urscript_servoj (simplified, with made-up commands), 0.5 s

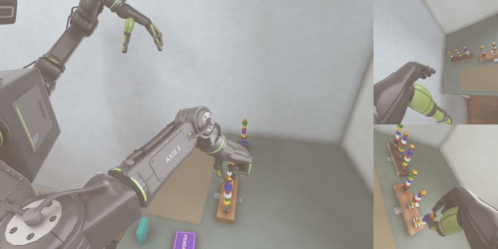R joints 85 48 -81 92 65 -65 37, 596 -222 145, 0 0 -100, 99 17 0, 10, tips 16 30 125, 16 64 126, 7 45 77, -10 41 68, -21 40 61. L joints 137 40 -89 102 -81 95 -117, 425 141 438, 0 0 -100, -100 0 0, 96, tips 15 12 123, 21 -106 124, 4 -106 125, -13 -107 122, -28 -104 102. Torso joints 375. Base. Camera 393 -632 544, 19 86 -47, 97 -24 -4
right: servoj([1.4806, 0.8309, -1.4078, 1.5978, 1.1340, -1.1350, 0.6539])
right: rq_move(229)
right: set_thumb([0.016, 0.030, 0.125])
right: set_index([0.016, 0.064, 0.126])
right: set_middle([0.007, 0.045, 0.077])
right: set_ring([-0.010, 0.041, 0.068])
right: set_little([-0.021, 0.040, 0.061])
left: servoj([2.3910, 0.6910, -1.5592, 1.7772, -1.4143, 1.6634, -2.0465])
left: rq_move(0)
left: set_thumb([0.015, 0.012, 0.123])
left: set_index([0.021, -0.106, 0.124])
left: set_middle([0.004, -0.106, 0.125])
left: set_ring([-0.013, -0.107, 0.122])
left: set_little([-0.028, -0.104, 0.102])
set_torso([0.375])
set_base([0.000, 0.000, 0.0000])

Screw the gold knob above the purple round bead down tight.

right: rq_move(254)
right: set_thumb([0.004, 0.038, 0.125])
right: set_index([0.028, 0.055, 0.125])
right: set_middle([0.007, 0.045, 0.076])
right: set_little([-0.021, 0.040, 0.060])
set_base([0.000, 0.000, 0.0002])
